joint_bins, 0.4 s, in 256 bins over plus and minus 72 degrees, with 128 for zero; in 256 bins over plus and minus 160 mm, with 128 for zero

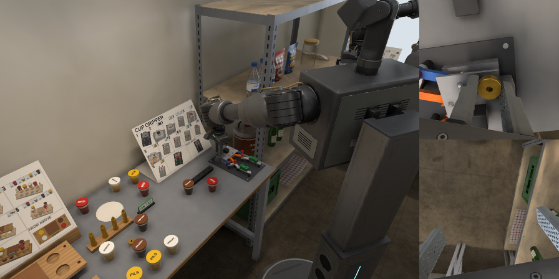R joints 141 44 -121 131 -72 31 -150, 398 -302 477, 0 0 -100, 63 78 0, 110. L joints 63 20 -78 47 -73 -19 31, 597 264 64, 0 0 -100, 98 18 0, 26. Torso joints 897. Base. Camera -588 713 983, 79 -27 -55, -33 -95 -1

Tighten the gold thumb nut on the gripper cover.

128 128 128 128 128 128 128 255 134 128 110 133 134 140 60 33 128 128 128 128
